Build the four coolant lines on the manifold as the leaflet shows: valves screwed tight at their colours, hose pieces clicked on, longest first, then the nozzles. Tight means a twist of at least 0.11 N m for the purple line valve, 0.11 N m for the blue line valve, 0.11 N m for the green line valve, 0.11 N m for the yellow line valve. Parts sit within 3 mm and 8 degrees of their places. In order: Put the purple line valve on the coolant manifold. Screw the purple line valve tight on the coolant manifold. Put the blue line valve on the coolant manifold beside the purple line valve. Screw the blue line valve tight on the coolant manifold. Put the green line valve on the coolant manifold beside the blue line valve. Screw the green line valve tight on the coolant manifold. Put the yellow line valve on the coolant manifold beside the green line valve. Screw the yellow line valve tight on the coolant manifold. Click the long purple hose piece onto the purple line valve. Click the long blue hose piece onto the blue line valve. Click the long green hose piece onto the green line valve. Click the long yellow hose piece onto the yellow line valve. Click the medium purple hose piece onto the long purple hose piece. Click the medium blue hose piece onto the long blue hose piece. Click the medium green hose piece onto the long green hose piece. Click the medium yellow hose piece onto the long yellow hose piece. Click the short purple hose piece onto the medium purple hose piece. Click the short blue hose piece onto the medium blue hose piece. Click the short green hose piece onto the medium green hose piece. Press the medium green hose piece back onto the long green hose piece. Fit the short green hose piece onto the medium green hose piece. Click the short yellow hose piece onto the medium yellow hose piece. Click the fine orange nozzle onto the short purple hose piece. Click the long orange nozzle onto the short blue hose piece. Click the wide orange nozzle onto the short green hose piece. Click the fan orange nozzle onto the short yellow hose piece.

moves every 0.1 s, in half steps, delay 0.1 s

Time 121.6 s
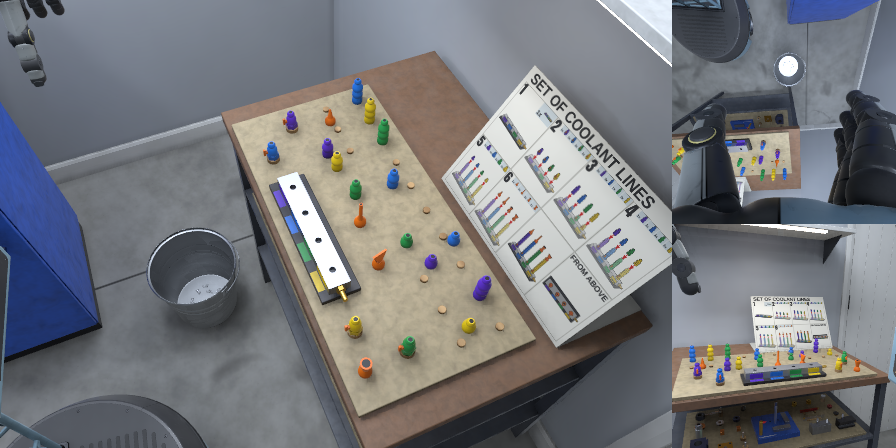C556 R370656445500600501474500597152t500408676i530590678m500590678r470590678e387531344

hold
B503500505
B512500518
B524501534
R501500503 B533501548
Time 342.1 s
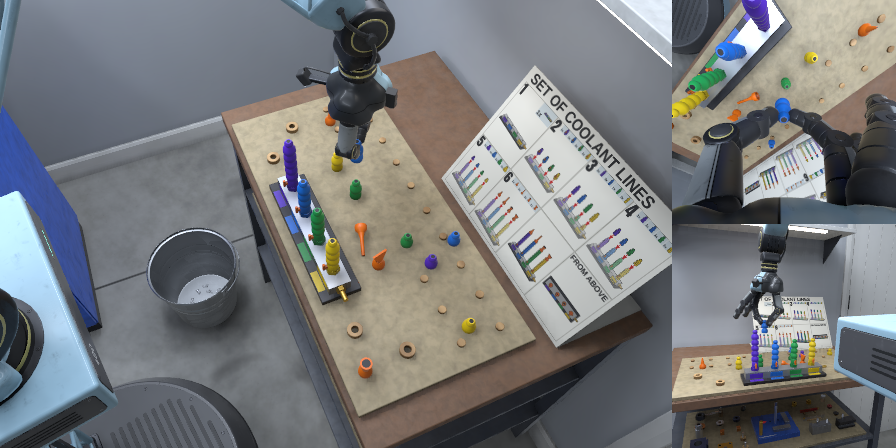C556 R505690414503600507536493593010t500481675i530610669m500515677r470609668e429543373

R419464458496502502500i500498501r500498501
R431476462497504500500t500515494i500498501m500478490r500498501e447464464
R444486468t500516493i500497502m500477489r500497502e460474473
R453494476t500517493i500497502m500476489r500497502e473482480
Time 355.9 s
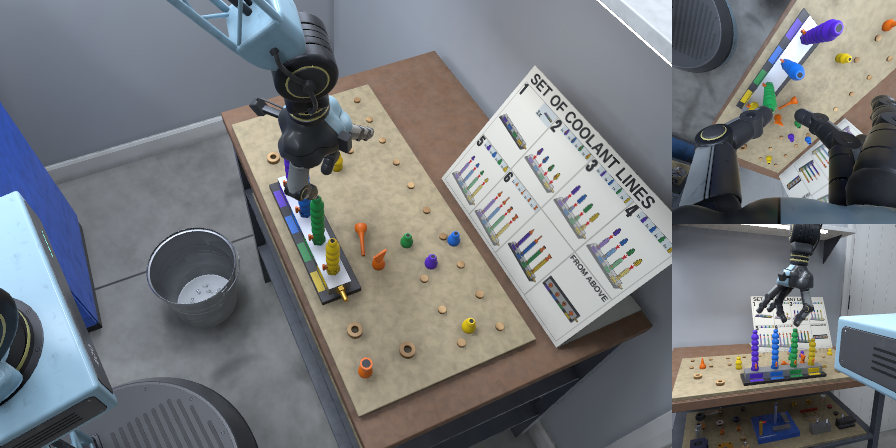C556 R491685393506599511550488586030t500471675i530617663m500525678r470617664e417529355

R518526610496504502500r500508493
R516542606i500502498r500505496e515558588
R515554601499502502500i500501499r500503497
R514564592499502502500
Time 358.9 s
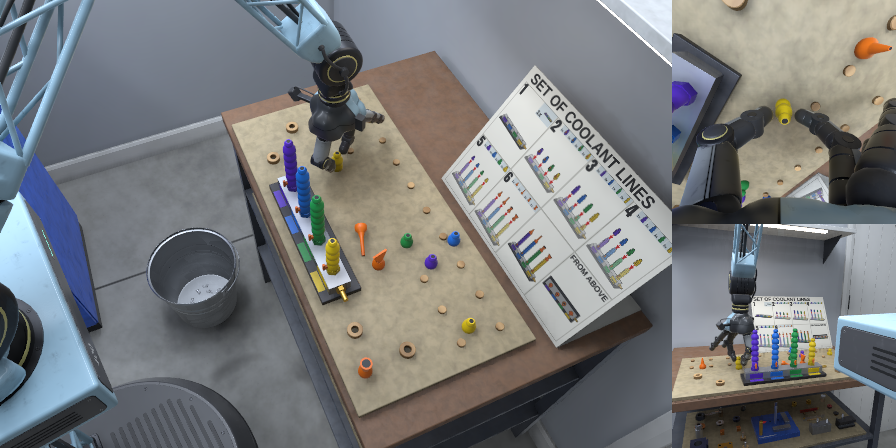C556 R499727438503600505554494584027t500474676i530625657m500524678r470625657e433568398

Rt500503499m500497499r500499501
Rt500511495i500495504m500484493r500495504
Rt500515493i500493506m500476489r500493506
Rt500510496i500493506m500484494r500492506
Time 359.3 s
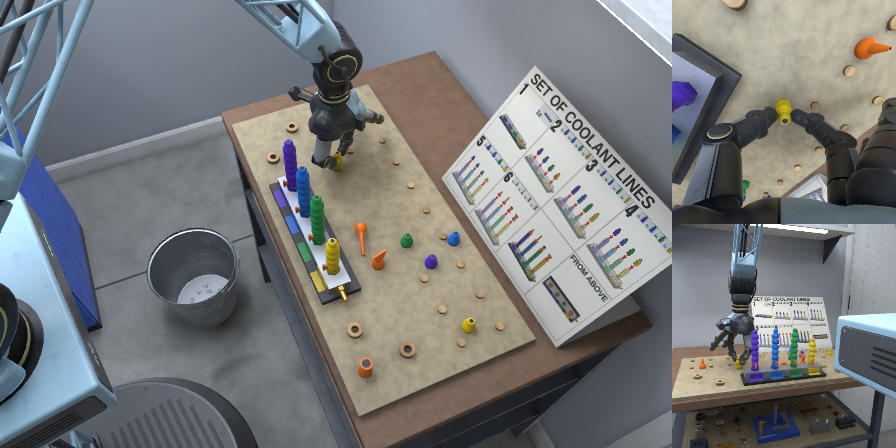C556 R499727438503600505554494584013t500480675i530622659m500517676r470622659e433568398

R500500500t500506499i500492506m500492498r500492506
R500490500t500502500m500498500
R500476497i500498502r500499501
R500456493t500503499i500501499m500496499r500501499
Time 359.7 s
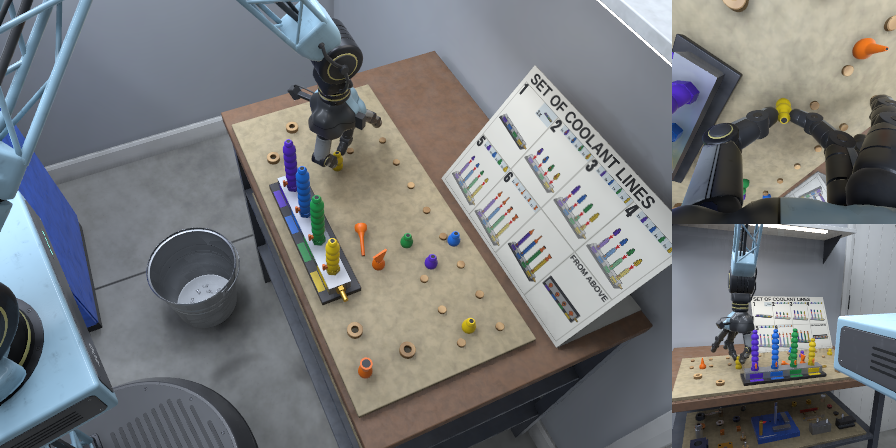C556 R499726438503600505554494584013t500481675i530614665m500517677r470614665e432567398

R499438484t500504499m500494498e476460475
R499420467t500505499i500501499m500493498e471444461
R496410448t500506498i500499500m500491497r500500501e471434449
R499410427500502500500t500507498i500499501m500490497r500499501e473430438
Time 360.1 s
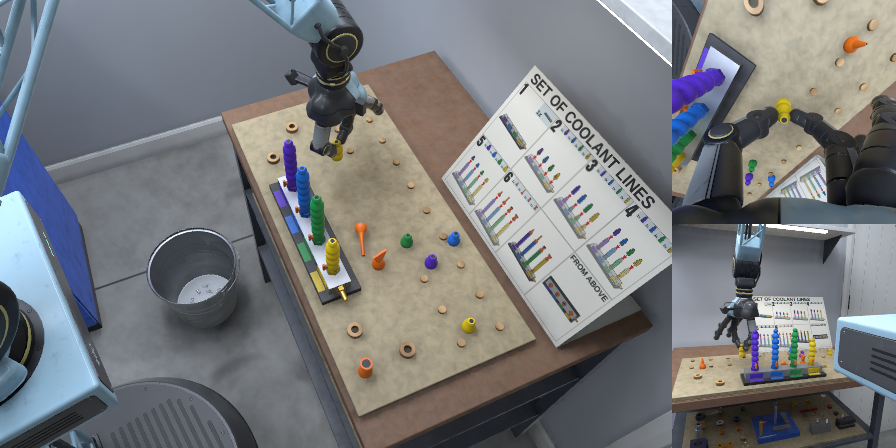C556 R499711433504600505554494584012t500481675i530615664m500517677r470615664e428559392

R496418415499504502500t500508497i500498501m500489496e476432435
R497426406499504502500i500498501m500488495r500499500e478436432
R496434400499504502500t500509497i500498502m500486495r500498501
R497442393499504502500t500510496m500485494
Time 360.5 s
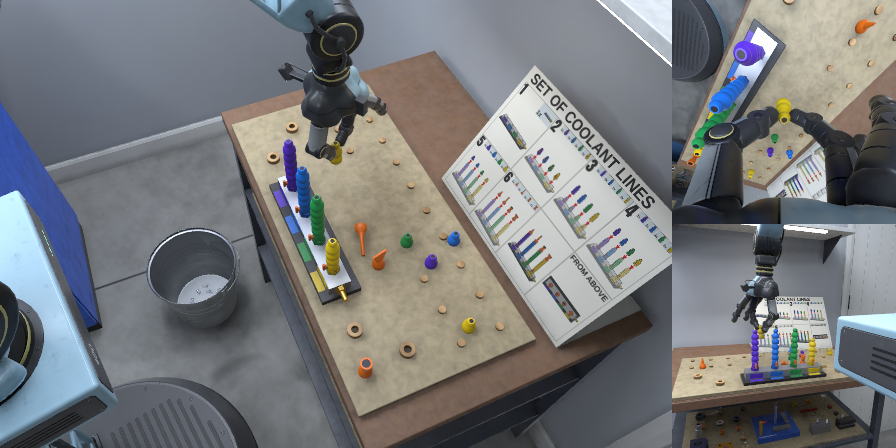C556 R498693414504600506556493582011t500481675i530613666m500516677r470614665e422543377

R496450390
R497458389497504500500t500511496i500498501m500483493r500498502
R498464392497504500500
R498476399499504502500t500513495i500498501m500481492r500497502
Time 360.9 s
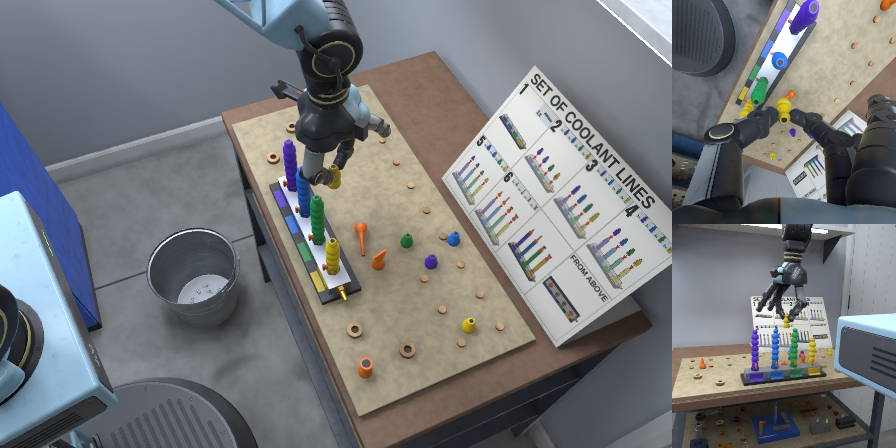C556 R497683391504600506559493581011t500482675i530611668m500516677r470612667e418531360

R499488410i500497501m500480492e492482460
R499500427497502500500t500514495i500497502m500479491r500497501e497490478
R498508446497502500500t500515494m500478490r500498501
R500516466i500498502m500476489r500498501
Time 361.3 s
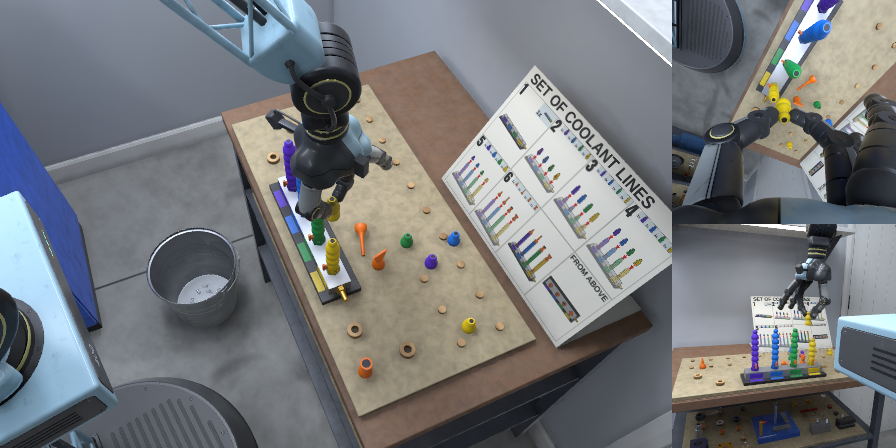C556 R496681373504600506560493580010t500482675i530608669m500516677r470608669e417526349

R501518481497502500500t500516493i500497502m500475489r500498502
R501512496t500517493i500497502m500474488r500497502
hold
Rt500518492i500497501m500472487r500497502
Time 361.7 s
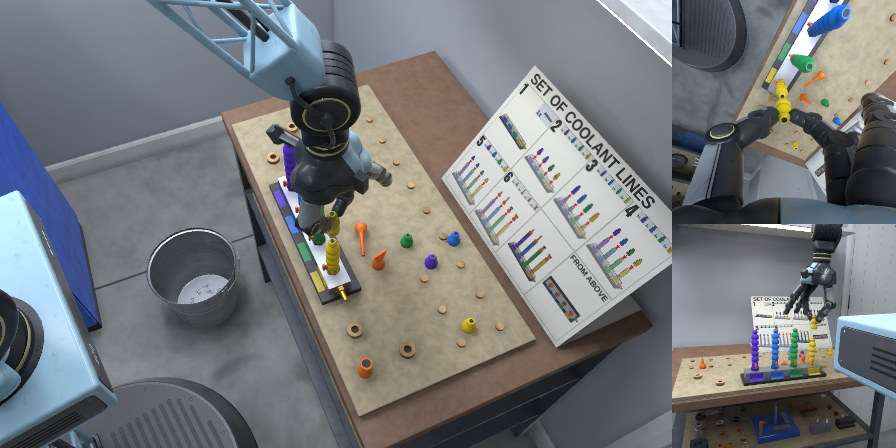C556 R496684369504600504561494579010t500482675i530605671m500516677r470605671e419527349

Rt500519492i500497501m500471486r500497502
Rt500520491i500496502m500470485r500496502
R500506500i500497502
R500514500t500521490i500496502m500469483r500497501
R499526502t500522490i500496502m500468483r500497501
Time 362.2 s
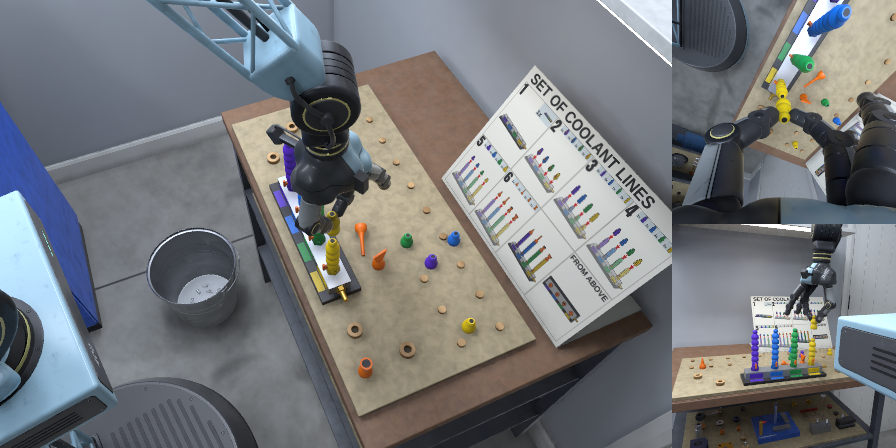C556 R496684369504600504561494579010t500482675i530601673m500516677r470601674e419527350

R500534503i500496502m500467482r500496502
R500534500
R500528500
R501522498
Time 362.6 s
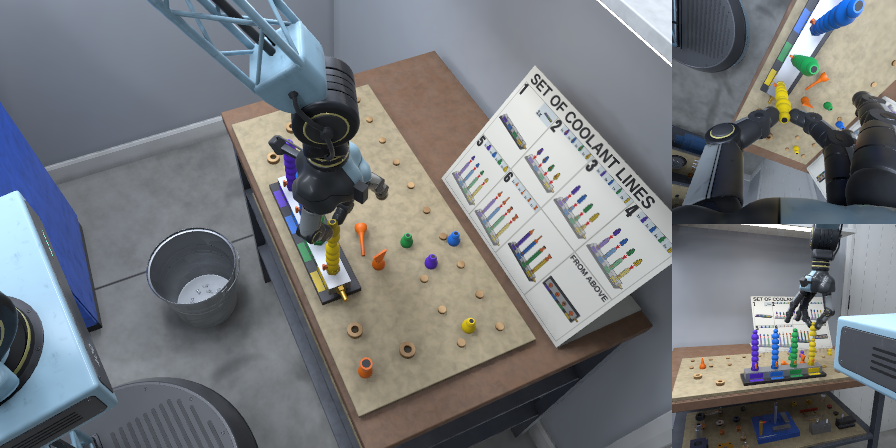C556 R496691370503600504561495579009t500483675i530597676m500516677r470597675e423530353

R501518498i500498500m500467483r500498501
R500516500
R500516500
R500516500
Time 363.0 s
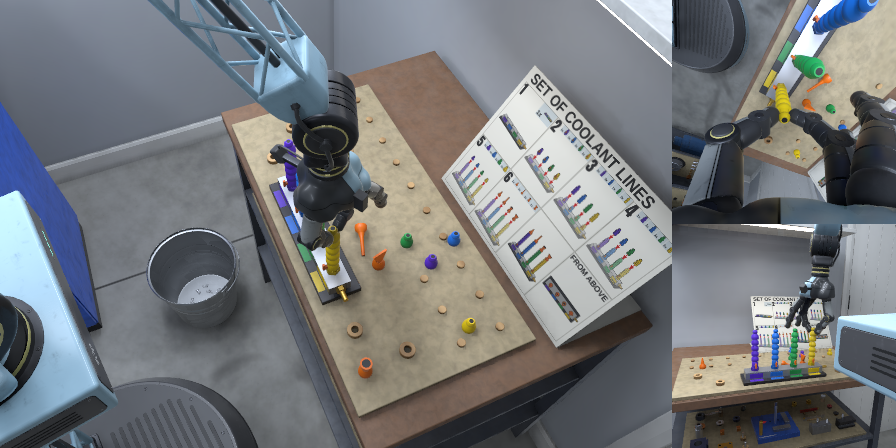C556 R496695369503600504561495579009t500483675i530594676m500516677r470595676e426532354

R500522500
Rt500522490m500466482
hold
R500514500t500523489m500464480
